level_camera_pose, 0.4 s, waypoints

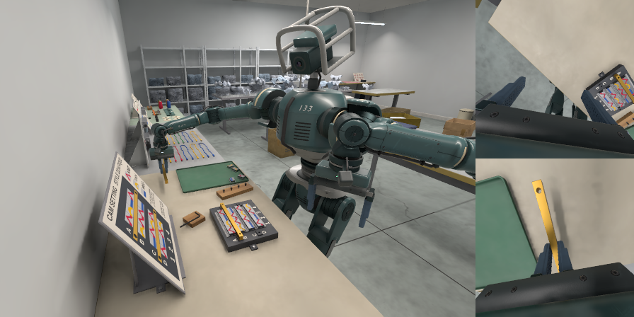R -373 505 1069, 0 100 -1, -93 -1 -36, 13. L 237 341 481, 0 100 0, -82 0 57, 110. Base. Camera 574, 0 38 92, 100 0 0
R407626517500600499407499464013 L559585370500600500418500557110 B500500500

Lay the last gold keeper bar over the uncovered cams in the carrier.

R436623494492600496407491464007
